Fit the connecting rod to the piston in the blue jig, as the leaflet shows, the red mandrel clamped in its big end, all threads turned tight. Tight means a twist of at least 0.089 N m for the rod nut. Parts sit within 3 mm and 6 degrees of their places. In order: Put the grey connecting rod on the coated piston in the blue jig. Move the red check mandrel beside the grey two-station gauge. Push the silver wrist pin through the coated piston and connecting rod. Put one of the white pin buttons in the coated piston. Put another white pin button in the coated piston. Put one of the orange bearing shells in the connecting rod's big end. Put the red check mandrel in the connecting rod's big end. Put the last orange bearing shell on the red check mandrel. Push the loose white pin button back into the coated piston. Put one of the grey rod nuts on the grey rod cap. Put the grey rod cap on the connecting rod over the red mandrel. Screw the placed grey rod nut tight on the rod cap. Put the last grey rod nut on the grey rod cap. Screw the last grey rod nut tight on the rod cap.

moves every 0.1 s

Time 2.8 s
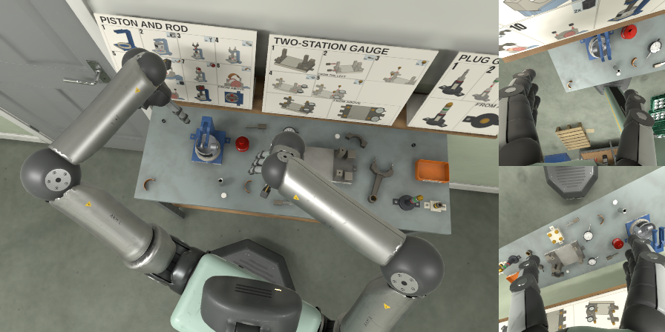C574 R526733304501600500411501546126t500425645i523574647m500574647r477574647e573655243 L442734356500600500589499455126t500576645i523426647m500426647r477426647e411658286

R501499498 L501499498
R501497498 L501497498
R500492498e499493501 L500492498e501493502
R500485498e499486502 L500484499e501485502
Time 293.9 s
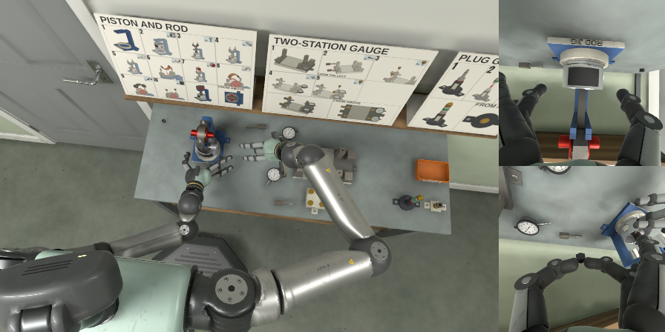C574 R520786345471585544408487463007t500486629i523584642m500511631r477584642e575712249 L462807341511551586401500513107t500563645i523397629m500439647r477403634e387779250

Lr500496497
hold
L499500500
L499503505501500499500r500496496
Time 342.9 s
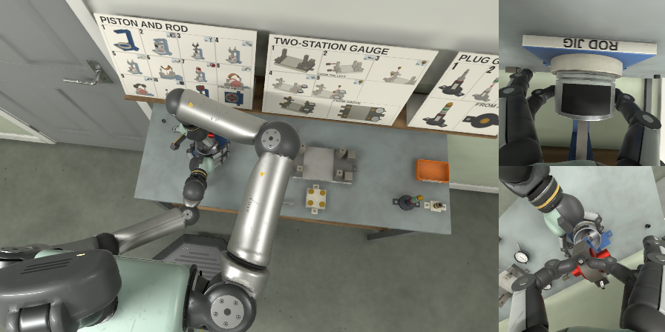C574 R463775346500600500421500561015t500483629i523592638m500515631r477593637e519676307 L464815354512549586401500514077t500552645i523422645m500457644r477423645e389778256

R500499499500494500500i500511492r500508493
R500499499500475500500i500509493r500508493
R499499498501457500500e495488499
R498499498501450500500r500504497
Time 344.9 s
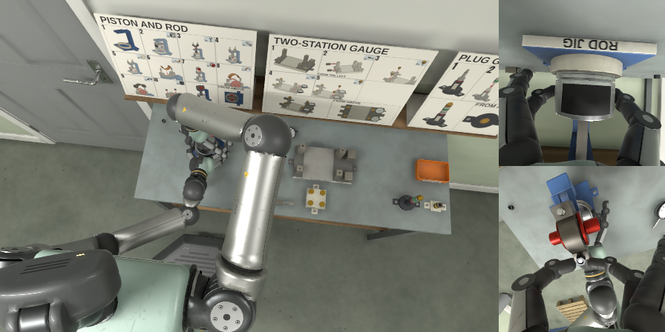C574 R464775345500600500595500470015t500483629i523603629m500515631r477603629e513662304 L464815354512549586401500514077t500552645i523422645m500457644r477423645e389778256

R499499499501451500500e498501501
R499499499500449500500e498501501
R499499499500456499500
R499499499501475499500
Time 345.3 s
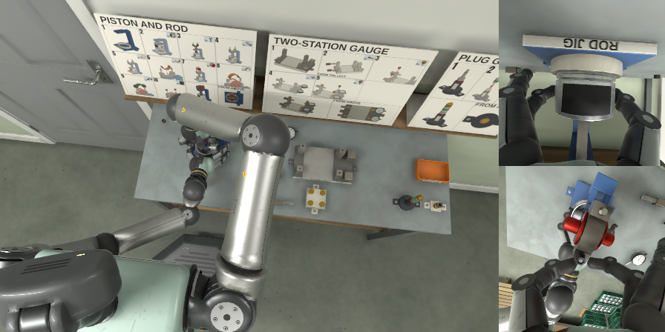C574 R464775346501600500593499536015t500483629i523603629m500515631r477603629e512661304 L464815354512549586401500514077t500552645i523422645m500457644r477423645e389778256

R499499499501492500500
R500499499
hold
hold
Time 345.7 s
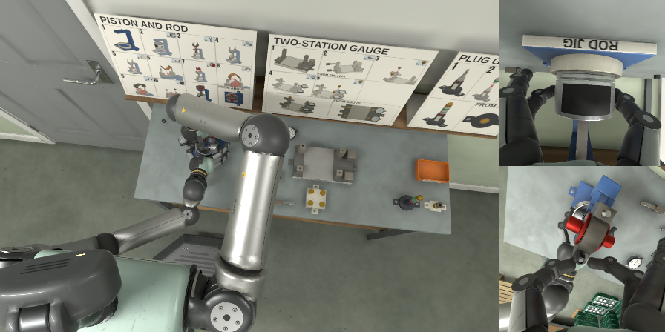C574 R464775346500600500592500539015t500483629i523603629m500515631r477603629e511661304 L464815354512549586401500514077t500552645i523422645m500457644r477423645e389778256

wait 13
Rt500501500m500499500
R500499499t500504500m500496500
Rt500505500m500495500
Rt500505500m500495500
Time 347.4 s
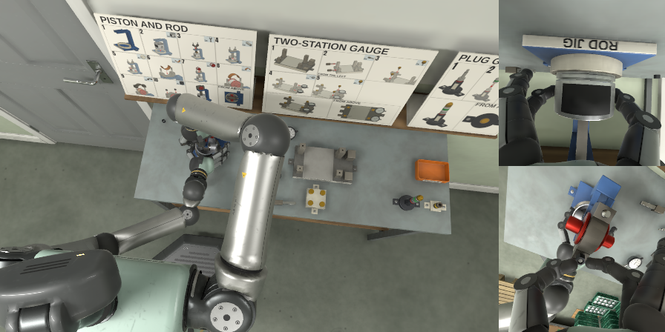C574 R464775346500600500592500539010t500485629i523603629m500512631r477603629e512661304 L464815354512549586401500514077t500552645i523422645m500457644r477423645e389778256

Rt500499500m500495500
R500500499500504500500m500498500
R500500499499524500500t500502498i500499501m500496498
R499500498499544500500t500504498i500495504m500496497r500497502
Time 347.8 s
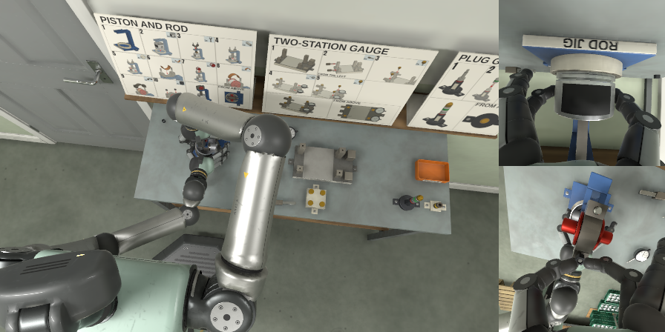C574 R464775346500600500597500524008t500485629i523602629m500510631r477603629e512662304 L464815354512549586401500514077t500552645i523422645m500457644r477423645e389778256

R499500498500554500500t500505498i500494505m500495497r500495504
R499500498500555500500t500506497i500494505m500494496r500494505
R499500498500555500500i500494505m500493496r500494505
R499500498500555500500t500506497i500494505m500492496r500494505
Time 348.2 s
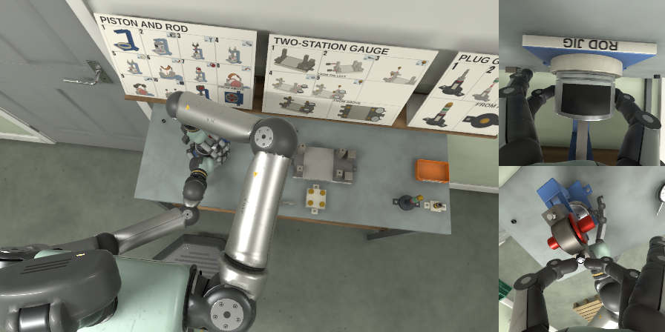C574 R464775345500600500578500437007t500485629i523595635m500510631r477596635e517669306 L464815354512549586401500514077t500552645i523422645m500457644r477423645e389778256

R500500499499555501500i500493505m500491495r500494505e505513502
R499500499499555501500t500507496m500490494r500494504
R499500499500556500500
R499500499500555500500i500496502r500498501
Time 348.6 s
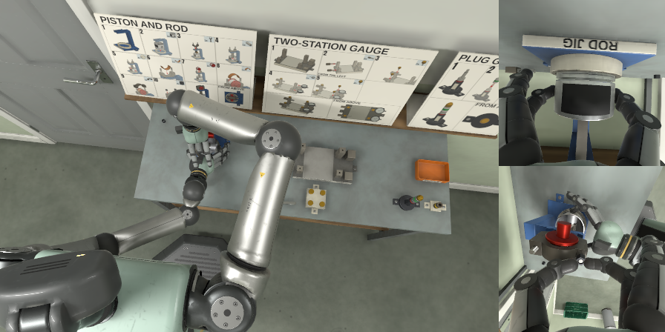C574 R464775345500600500505501400007t500486629i523589640m500510631r477586642e519675306 L464815354512549586401500514077t500552645i523422645m500457644r477423645e389778256

R499500499499555500500i500496503r500501499e499503501
R499500499499555500500i500495503
R499500499499556500500e498501501
R499500499499556500500i500500499m500489494e498500501
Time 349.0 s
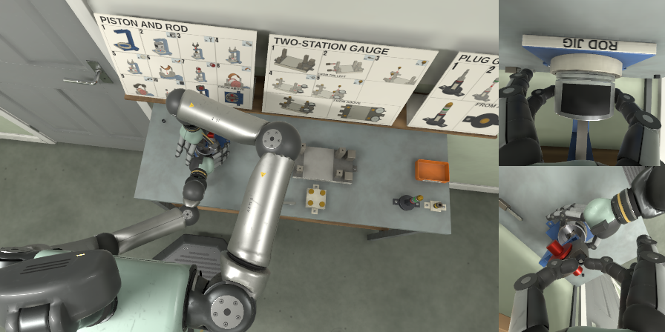C574 R463775345500600500437500422007t500486629i523584643m500510631r477584643e520676306 L464815354512549586401500514077t500552645i523422645m500457644r477423645e389778256

R499500499500555500500i500499500e496498501
R500500499500555500500i500498501e499499500
R500500499500555500500i500495502e499504501
R500500499499556500500e498502501
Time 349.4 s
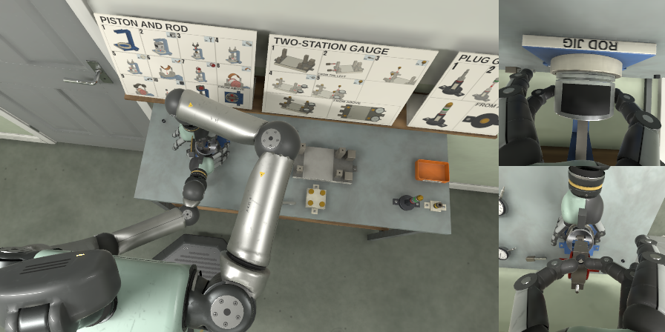C574 R463775346501600500400501495007t500486629i523582643m500510631r477584643e519676307 L464815354512549586401500514077t500552645i523422645m500457644r477423645e389778256

R500500499499555501500e500500500
R500500499500551500500i500498501e499499500
R500500499500532500500
R500500499500512500500
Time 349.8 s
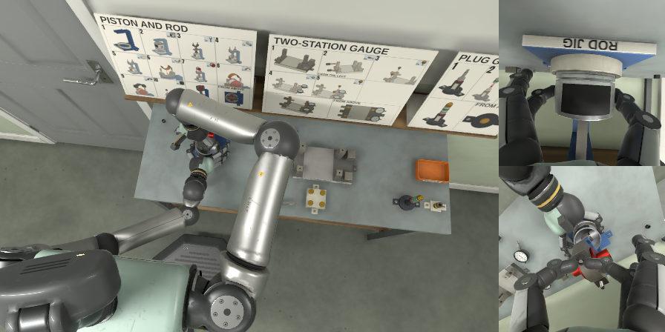C574 R463775346500600500421500561007t500486629i523578645m500510631r477584643e519676307 L464815354512549586401500514077t500552645i523422645m500457644r477423645e389778256

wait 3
Rt500505498m500492496r500503498
Rt500501499m500498499r500501499
Rt500499500m500501500r500501500
hold
Rt500498500m500501500
Rt500498500m500502500
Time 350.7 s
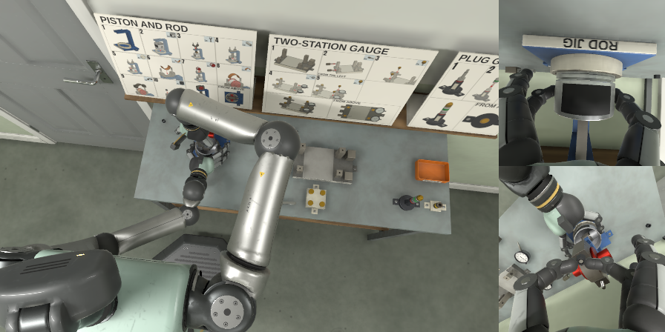C574 R463775346500600500421500561009t500485629i523578645m500511630r477584643e519676307 L464815354512549586401500514077t500552645i523422645m500457644r477423645e389778256

Rt500497500i500505498m500504500r500504498
Rt500498500m500505500
Rt500499500i500509495m500503500r500507496
Ri500512492m500501500r500510493
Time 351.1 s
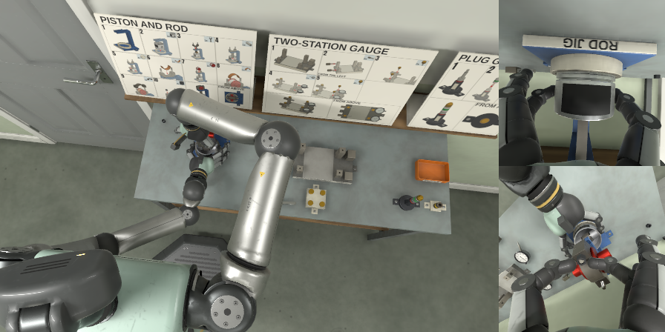C574 R464775346500600500421500561015t500483629i523585642m500516630r477588641e519676307 L464815354512549586401500514077t500552645i523422645m500457644r477423645e389778256

Ri500516490r500508494
Ri500513491r500507495
R499499499500495500500i500509493r500506495
R499499499500477500500i500506495r500507494e496494500
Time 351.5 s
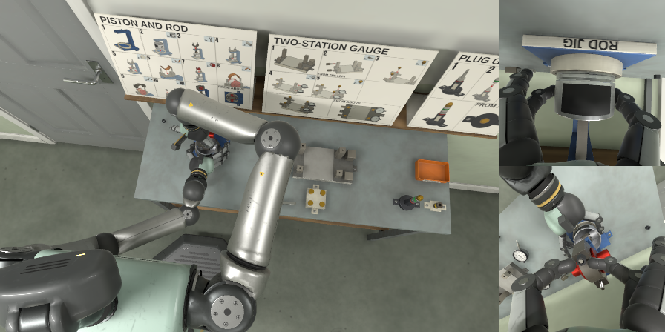C574 R463775346500600500416500554015t500483629i523599632m500515630r477597634e519676307 L464815354512549586401500514077t500552645i523422645m500457644r477423645e389778256

R499499498501459500500r500506495
R499498498501452500500
R499499498500450500500r500502498e492487499
R499499498500449499500
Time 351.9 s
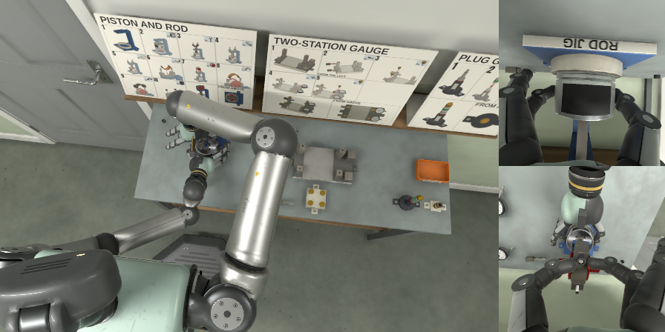C574 R463775346500600500401500485015t500483629i523603629m500515630r477602630e517671306 L464815354512549586401500514077t500552645i523422645m500457644r477423645e389778256

R499499498501450499500
R500499498501450500500r500503497
R501499498500450500500r500503497e492487498
R500499498500450500500r500503497
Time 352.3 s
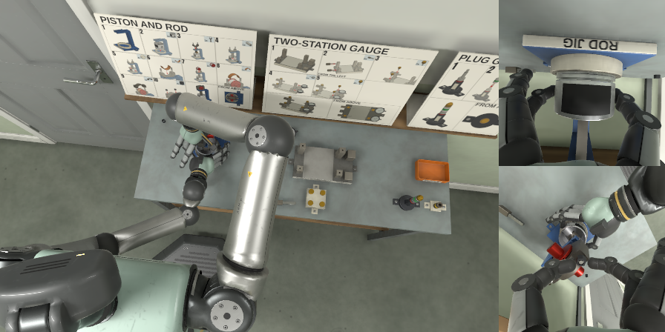C574 R464775345500600500439500421015t500483629i523603629m500515630r477600632e514665305 L464815354512549586401500514077t500552645i523422645m500457644r477423645e389777256

R499499499501450500500
R500499499501450500500e497497499
R500499498500450500500r500503498e499500500
R501499499500450500500e500502501
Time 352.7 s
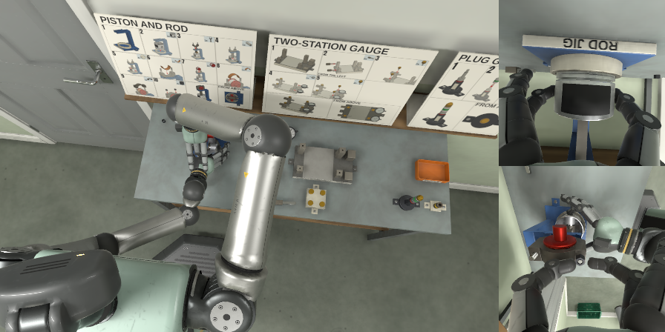C574 R464775345500600500510500401015t500483629i523603629m500515630r477600632e513662304 L464815354512549586401500514077t500552645i523422645m500457644r477423645e389778256

R500499500501450500500r500504496e501503501
R500500499501449500500r500502498e499502501
R500499498501450499500e499502501
R500499499501451499500
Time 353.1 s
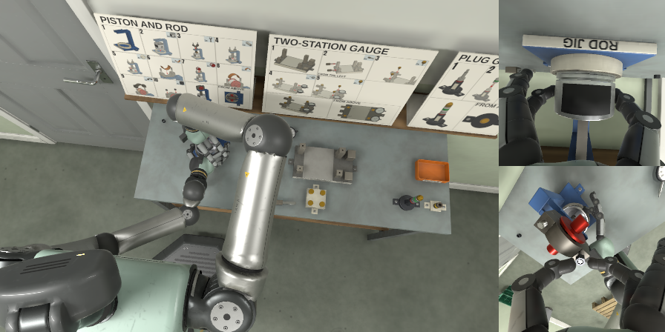C574 R464775345500600500570500429015t500483629i523603629m500515630r477602629e513662304 L464815354512549586401500514077t500552645i523422645m500457644r477423645e389777256

R500500499500451500500e498501501
R499499500500450500500e499502501
R499499500501449500500e501504501
R499499499501450500500
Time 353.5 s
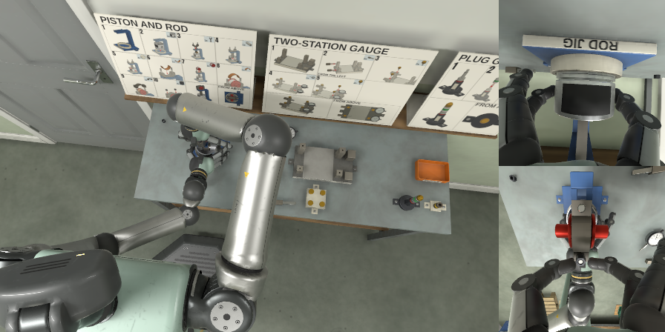C574 R464775346500600500600500506015t500483629i523603629m500515630r477603629e513662304 L464815354512549586401500514077t500552645i523422645m500457644r477423645e389778256

R500499499500455500500e500503501
R500498499500473500500
R500499499
hold
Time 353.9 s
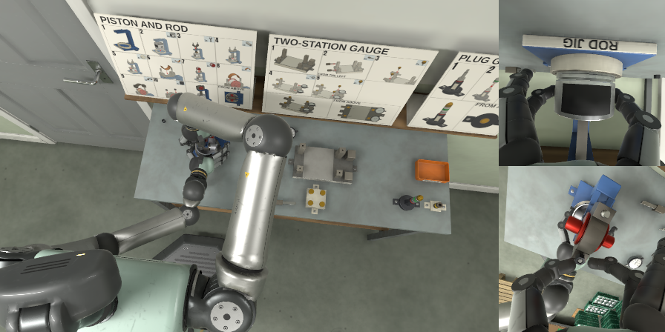C574 R464775346500600500592500539015t500483629i523603629m500515630r477603629e513663304 L464815354512549586401500514077t500552645i523422645m500457644r477423645e389778256

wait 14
Rt500501500
R499499499t500504500m500496500
Rt500505500m500495500
hold
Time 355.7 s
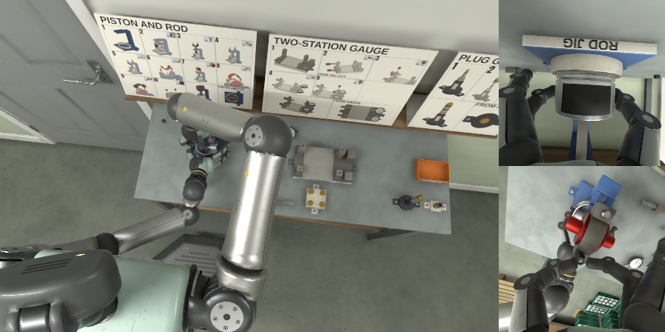C574 R464775346500600500592500538010t500485629i523603629m500513630r477603629e513663304 L464815354512549586401500514077t500552645i523422645m500457644r477423645e389778256

Rt500499500m500495500
R500500499501504499500m500495500
R500500499500523500500t500500499m500499499
R499500498499544500500t500504498i500497502m500496498r500497503
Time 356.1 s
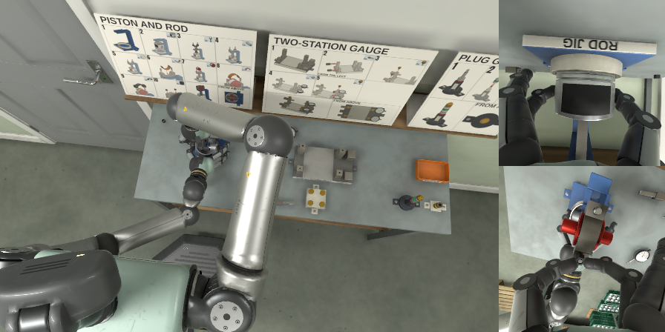C574 R464775346500600500599500515008t500485629i523602629m500510631r477603629e514664305 L464815354512549586401500514077t500552645i523422645m500457644r477423645e389778256

R499500498500554500500t500506497i500494505m500493495r500494505
R499500498500555500500t500507496i500494505m500490494
R499500498500555500500i500494505r500494505
R499500498500555500500i500494505r500494505
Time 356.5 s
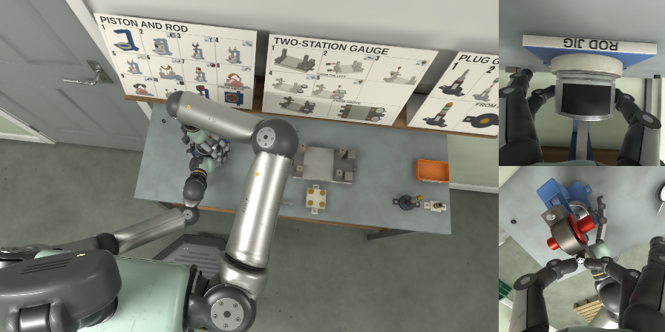C574 R464775345500600500577500436008t500485629i523596635m500510630r477596634e517670306 L464815354512549586401500514077t500552645i523422645m500457644r477423645e389778256

R499500498500555500500i500493505r500493505
R499500498499554501500i500493504r500493505
R499500499499555501500i500493504e502512502
R499500499499555500500i500493504r500495503e498501501
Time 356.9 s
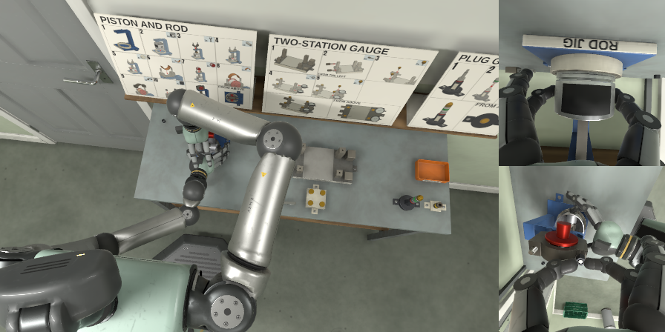C574 R464775345500600500505500400008t500485629i523587640m500510630r477589640e520676306 L464815354512549586401500514077t500552645i523422645m500457644r477423645e389778256

R499500499500556500500i500493504
R499500499500555500500i500493504r500496502e496499501
R499500499499555500500t500507497i500494503r500496502
R499499499499555500500e497500501
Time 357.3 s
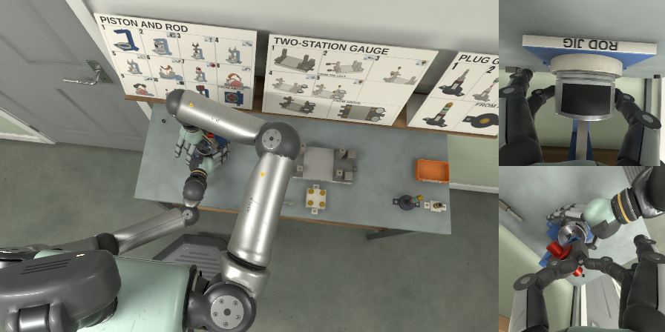C574 R463775345500600500437500423007t500485629i523581644m500510630r477585642e519676307 L464815354512549586401500514077t500552645i523422645m500457644r477423645e389778256

R499499499500555500500i500497501r500496502e497500501
R499500499500555500500e499499500
R500500500500556501500e500501500
R500500500500555501500r500497501e499503501
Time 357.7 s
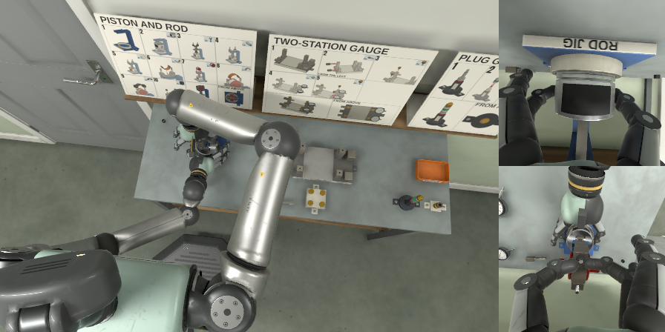C574 R463775346500600500400500495007t500486629i523578645m500511631r477581644e519676307 L464815354512549586401500514077t500552645i523422645m500457644r477423645e389778256

R500500500499556500500e498501501
R500500500499552500500
R500500499500532500500r500498501
hold
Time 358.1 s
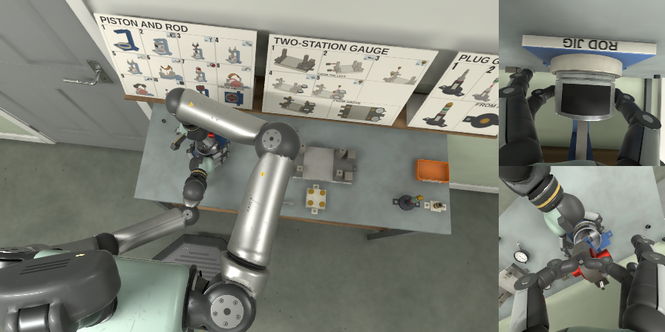C574 R463775346500600500420500560007t500486629i523578645m500511631r477579645e519678307 L464815354512549586401500514077t500552645i523422645m500457644r477423645e389778256

hold
R500500499500500500500
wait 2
Rt500505497m500492496
Rt500502499m500497499
Rt500499500m500501500
hold
Rt500498500
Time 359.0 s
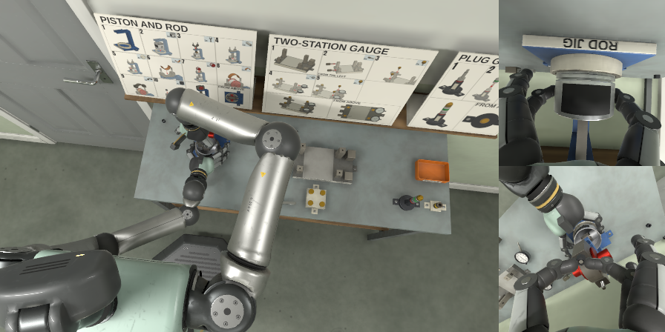C574 R463775346500600500421500561008t500485629i523578645m500511630r477577645e519678307 L464815354512549586401500514077t500552645i523422645m500457644r477423645e389778256

Rt500498500m500502500
Rt500497500m500503500
Rt500498500m500503500
Rt500499500i500507497m500503500r500507496
Ri500514492r500514492
Ri500514492m500501500r500519488
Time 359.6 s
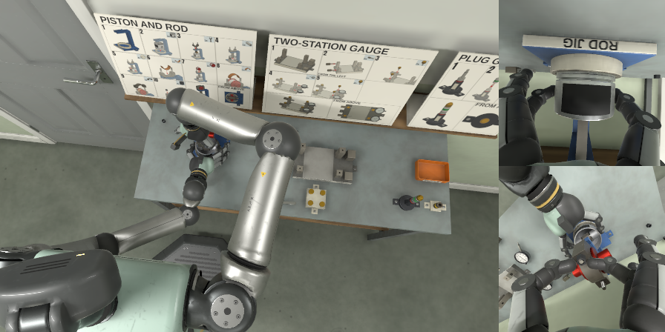C574 R464775346500600500421500561014t500483629i523583643m500515630r477583643e520678307 L464815354512549586401500514077t500552645i523422645m500457644r477423645e389778256

Ri500513491r500516490
R499499499500496500500i500511492r500512491
R499499498501479500500i500509494r500507495e496494500
R499499498501460500500i500506496r500505496
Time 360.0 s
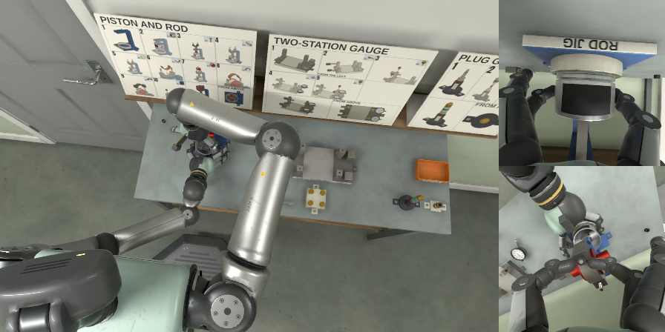C574 R463776346500600500413500550015t500483629i523598633m500515630r477600631e519677307 L464815354512549586401500514077t500552645i523422645m500457644r477423645e389778256

R499499498500452500500i500504497
R499499498500450500500i500502498e494488499
R500499498501449500500
R500498499501449499500
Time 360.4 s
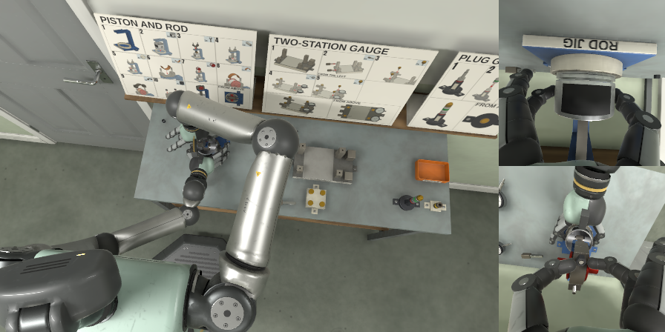C574 R463775345500600500403500477015t500483629i523601631m500515630r477602630e518671306 L464815354512549586401500514077t500552645i523422645m500457644r477423645e389778256

R499499498500450499500i500503497
R499499499500450500500e492486498
R500499498501451500500
R500499498501449500500
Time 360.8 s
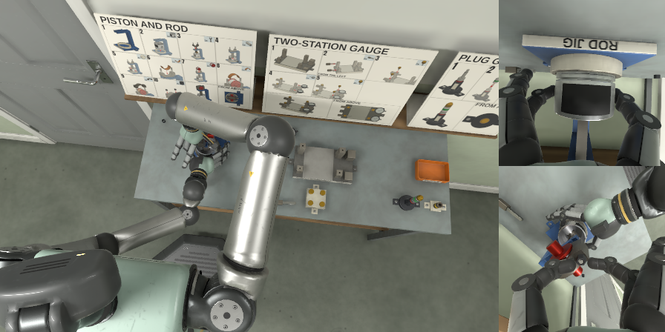C574 R463775345500600500445500417015t500483629i523600631m500515630r477602630e514665305 L464815354512549586401500514077t500552645i523422645m500457644r477423645e389778256

R500499498500449500500
R500499499500450500500e495495499
R500499499501451500500
R500500499501451500500e499501501
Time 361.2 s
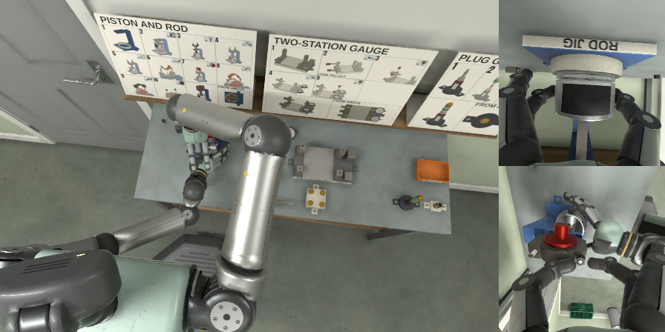C574 R464775345500600500518500402015t500483629i523600631m500515630r477602630e512662304 L464815354512549586401500514077t500552645i523422645m500457644r477423645e389778256

R500499499501450499500e500502501
R501499499501449499500e501504501
R500499499500450500500
R500499500500450500500e499501501
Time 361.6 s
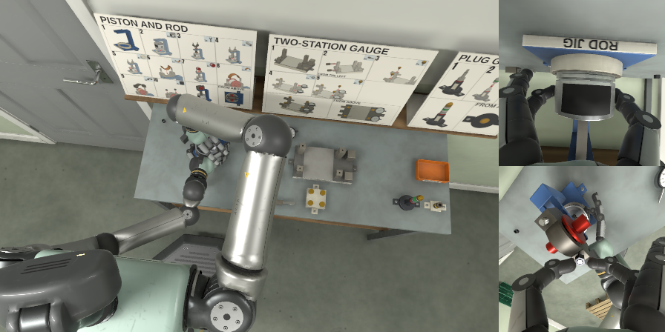C574 R464775345500600500581500441015t500483629i523600631m500515630r477602630e512662304 L464815354512549586401500514077t500552645i523422645m500457644r477423645e389778256

R499499500501450500500e501504502
R499499499501450500500e500503501
R500499499500450499500e498502501
R499499499500453499500
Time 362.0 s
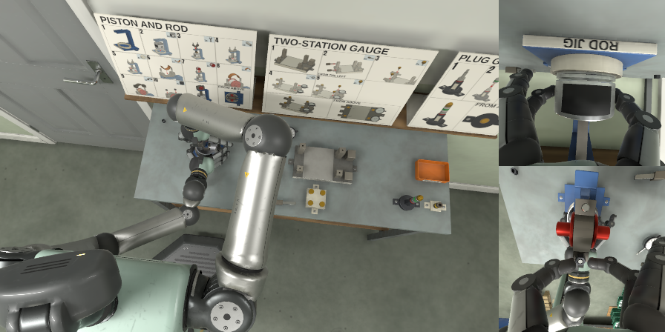C574 R464775346500600500599500513015t500483629i523600631m500515630r477602630e513663305 L464815354512549586401500514077t500552645i523422645m500457644r477423645e389778256

R499499499500471500500e498501501
R499499499500490500500
hold
hold
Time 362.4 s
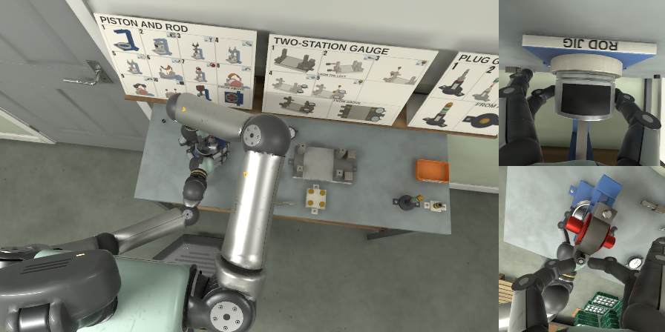C574 R464775346500600500592500539015t500483629i523600631m500515630r477602630e512662305 L464815354512549586401500514077t500552645i523422645m500457644r477423645e389778256

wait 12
Rt500504500i500502498m500497500
Rt500505500m500495500
Rt500505500
Rt500504500m500495500
